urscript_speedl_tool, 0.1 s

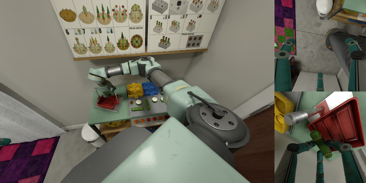R -218 544 481, 3 95 31, -96 11 -25, 29, tips 0 -22 146, 21 12 147, -18 9 145. L -439 297 5, 0 100 0, 64 0 77, 142, tips 0 82 147, 71 -41 147, -71 -41 147. Base. Head -39 48. Camera 633, 0 74 67, 100 0 0

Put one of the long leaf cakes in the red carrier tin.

speedl(in_tool([0.002, 0.003, 0.018, 0.00, 0.00, 0.00]), a=5) # right
rq_move(230) # right
set_thumb([0.000, 0.000, 0.000]) # right
set_index([0.000, 0.000, 0.000]) # right
set_middle([0.000, 0.000, 0.000]) # right
speedl(in_tool([0.000, 0.000, 0.000, 0.00, 0.00, 0.00]), a=5) # left
rq_move(0) # left
set_thumb([0.000, 0.000, 0.000]) # left
set_index([0.000, 0.000, 0.000]) # left
set_middle([0.000, 0.000, 0.000]) # left
set_base([0.000, 0.000, 0.00])
set_head([0.00, 0.00])
